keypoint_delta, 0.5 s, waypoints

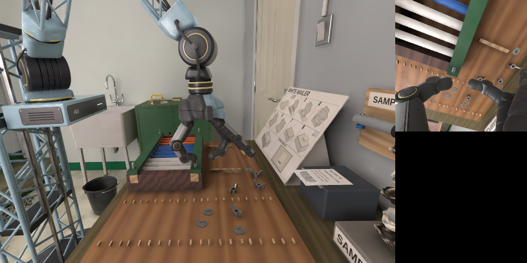R 6 220 508, 0 100 0, 96 0 27, 32, tips 0 -30 158, 30 125 157, 0 25 160, -30 124 157. Camera 322, -1 27 96, 100 5 0

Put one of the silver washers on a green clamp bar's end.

R506542401507500496494500506t500503501i500499500m500500500r500499500
